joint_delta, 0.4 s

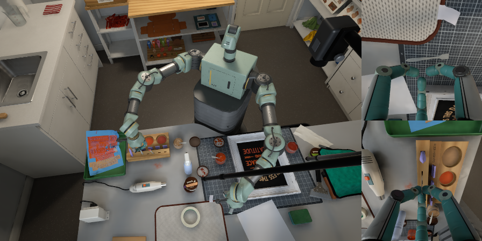R joints 104 22 -115 52 -98 100 -12, 650 -238 151, 0 0 -100, -99 -12 0, 0, tips 0 -7 147, 7 4 147, -7 4 146. L joints 88 35 -101 52 -112 94 -121, 631 348 32, 0 0 -100, -34 -94 0, 15, tips 0 18 132, 13 -7 131, -12 -7 131. Torso joints 268. Base. Camera 945 308 1280, -43 -33 -84, -52 85 -7

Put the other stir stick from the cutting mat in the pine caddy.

R500502500502500499501500t500506497i493496496m507496496 L500500500500500500500505t500501501i503499501m497498501 B500500500
